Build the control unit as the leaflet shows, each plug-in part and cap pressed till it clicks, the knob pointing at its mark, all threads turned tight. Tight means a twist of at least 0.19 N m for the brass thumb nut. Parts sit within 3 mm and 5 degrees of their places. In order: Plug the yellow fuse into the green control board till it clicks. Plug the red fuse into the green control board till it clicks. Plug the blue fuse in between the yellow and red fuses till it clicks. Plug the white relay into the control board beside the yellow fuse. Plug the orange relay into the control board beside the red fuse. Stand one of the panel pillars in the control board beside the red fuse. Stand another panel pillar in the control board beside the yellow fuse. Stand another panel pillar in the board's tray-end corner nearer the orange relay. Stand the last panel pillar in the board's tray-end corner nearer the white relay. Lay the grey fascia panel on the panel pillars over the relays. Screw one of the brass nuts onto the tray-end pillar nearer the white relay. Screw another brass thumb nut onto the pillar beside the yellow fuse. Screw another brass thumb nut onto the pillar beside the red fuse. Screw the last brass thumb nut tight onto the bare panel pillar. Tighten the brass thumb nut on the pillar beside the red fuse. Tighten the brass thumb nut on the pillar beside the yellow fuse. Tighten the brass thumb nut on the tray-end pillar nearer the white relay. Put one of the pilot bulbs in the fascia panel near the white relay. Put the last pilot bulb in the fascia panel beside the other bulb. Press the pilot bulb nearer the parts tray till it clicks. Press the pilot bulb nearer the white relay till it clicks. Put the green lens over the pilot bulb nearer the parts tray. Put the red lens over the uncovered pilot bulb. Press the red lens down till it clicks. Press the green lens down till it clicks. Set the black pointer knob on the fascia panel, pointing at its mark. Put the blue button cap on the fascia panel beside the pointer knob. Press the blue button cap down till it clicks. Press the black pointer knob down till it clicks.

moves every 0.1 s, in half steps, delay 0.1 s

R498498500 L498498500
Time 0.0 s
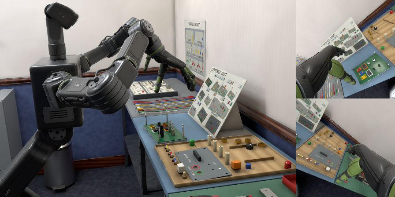C514 R519561534500600500599500515096t515488623i521606624m504606625r487607622l472604602e472547465 L508562642500600500401500484096t515512623i521394624m504394625r487393622l472396602e448541701

L493498505
L488498514500498500500
L475498533500496500500
L462498553500492500500
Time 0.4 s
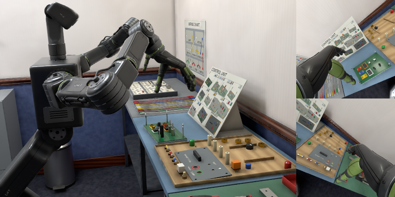C514 R519561534500600500599500515096t515488623i521606624m504606625r487607622l472604602e472547465 L507562644500600500401500483096t515512623i521394624m504394625r487393622l472396602e446541702

L451498569500490500500
L446498579500490500500
L443500582500488500500
L441500582500488500500
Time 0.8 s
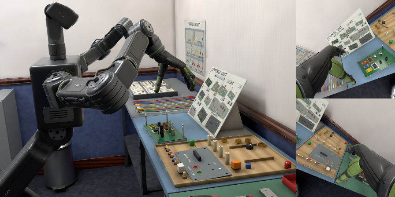C514 R519561534500600500599500515096t515488623i521606624m504606625r487607622l472604602e472547465 L497562660500600500403500476096t515512623i521394624m504394625r487393622l472396602e433545709

L441498580500490500500
R498498500 L443498580500490500500
L443498582500488502500
L441498582500488502500
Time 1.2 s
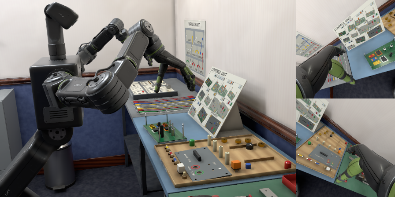C514 R519561534500600500599500515096t515488623i521606624m504606625r487607622l472604602e472547465 L485562677501600499405500468096t515512623i521394624m504394625r487393622l472396602e413551714

L441498582500488500500
L443498580502488500500
L443498580502488500500
L443498580500488500500e433522486
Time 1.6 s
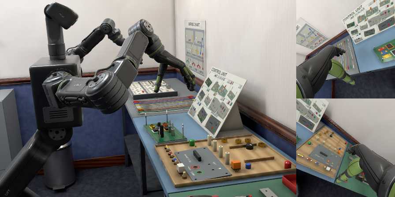C514 R519561534500600500599500515096t515488623i521606624m504606625r487607622l472604602e472547465 L473562695500600500409500460096t515512623i521394624m504394625r487393622l472396602e394556714

Re502500502 L446498577500490500500e446524486
L451498567500490500500
L464498553500492500500
L475500535502494502500
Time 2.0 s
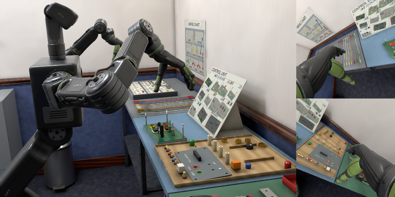C514 R519561534500600500599500515096t515488623i521606624m504606625r487607622l472604602e472548465 L463562710501600499412500453096t515512623i521394624m504394625r487393622l472396602e382560711

L487498516
hold
hold
hold
hold
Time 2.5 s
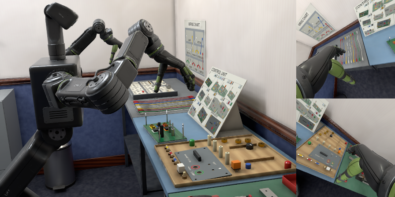C514 R519561534500600500599500515096t515488623i521606624m504606625r487607622l472604602e472548465 L459562715500600500413500451096t515512623i521394624m504394625r487393622l472396602e379561710

hold
L500496498
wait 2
L500498498
B499499505
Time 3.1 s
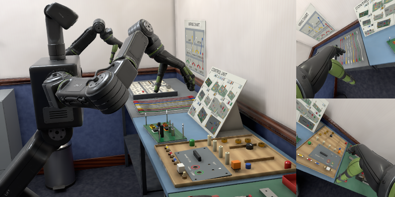C514 R519561534500600500599500515096t515488623i521606624m504606625r487607622l472604602e472548465 L459562715500600500413500451096t515512623i521394624m504394625r487393622l472396602e379561710

B496497519
B491494538
B488492553
B486490561
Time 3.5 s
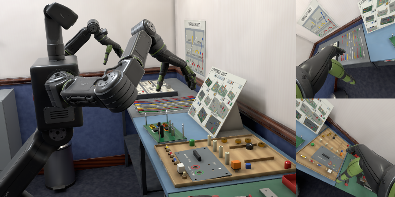C514 R521561541500600500597500523096t515488623i521606624m504606625r487607622l472604602e477548467 L447562717499600500417499444096t515512623i521394624m504394625r487393622l472396602e371561707

B486490562
L503498496 B487491556
B490493543
B494496526
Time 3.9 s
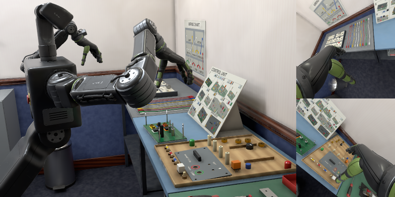C514 R520561556500600500592499540096t515488623i521606624m504606625r487607622l472604602e491548477 L417562716500600500428500431096t515512623i521394624m504394625r487393622l472396602e343561693

hold
hold
hold
hold
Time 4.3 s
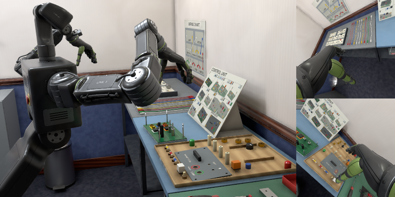C514 R520561559500600500591500542096t515488623i521606624m504606625r487607622l472604602e494548479 L413562716500600500430500429096t515512623i521394624m504394625r487393622l472396602e337561689

hold
hold
hold
R498502502502500502500
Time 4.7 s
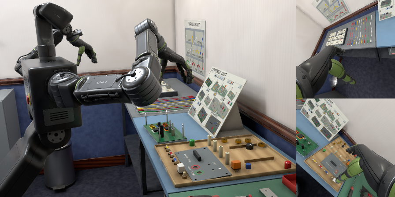C514 R520561559500600500591500542096t515488623i521606624m504606625r487607622l472604602e494548479 L413562716500600500430500429096t515512623i521394624m504394625r487393622l472396602e337561689

R493504505507500507500
R489508508512502512500
R482510511516504517500
R473512516521504523500e492506489
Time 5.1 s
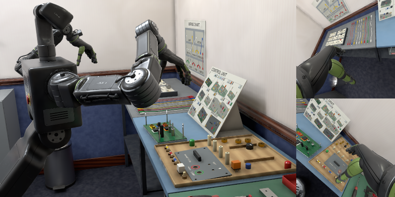C514 R518563561494600507591503541096t515488623i521606624m504606625r487607622l472604602e494548479 L413562716500600500430500429096t515512623i521394624m504394625r487393622l472396602e337561689

R467514519526506530500e487506482
R462510523531508537500e485510480
R456506526536512544500e482514475
R451498527539516552500e481514477
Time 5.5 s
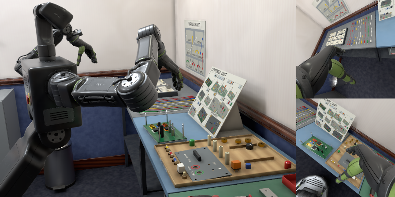C514 R509565566472592527591516539096t515488623i521606624m504606625r487607622l472604602e491550475 L413562716500600500430500429096t515512623i521394624m504394625r487393622l472396602e337561689

R449488529541520561500e478516472
R451476529544524567500e474512472
R458464526545528574500
R468450522546532582500
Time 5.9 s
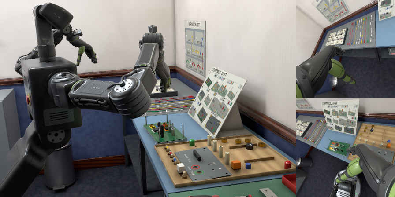C514 R497560574443558559582546535096t515488623i521606624m504606625r487607622l472604602e487553470 L412562716500600500430500429096t515512623i521394624m504394625r487393622l472396602e337561689

R482438513547536590500
R501430506546540598500
R523424497547544604500
R545426485546546610500
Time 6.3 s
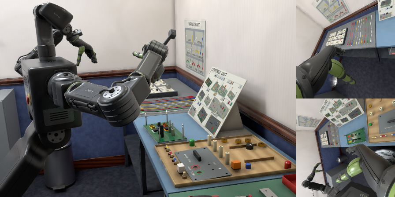C514 R495544578447491584547579538096t515488623i521606624m504606625r487607622l472604602e480556463 L412562716500600500430500429096t515512623i521394624m504394625r487393622l472396602e337561689

R567436470545546614500
R586450456547546618500
R602468441548548621500
R610492426548548621500
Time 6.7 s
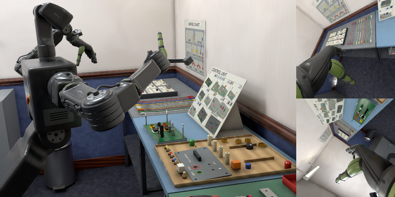C514 R512529571510440579492579561096t515488623i521606624m504606625r487607622l472604602e470557457 L412562716500600500430500429096t515512623i521394624m504394625r487393622l472396602e337561689

R612518412550550621500
R606542403551550619500
R591566394553550617500
R573584390554554613500
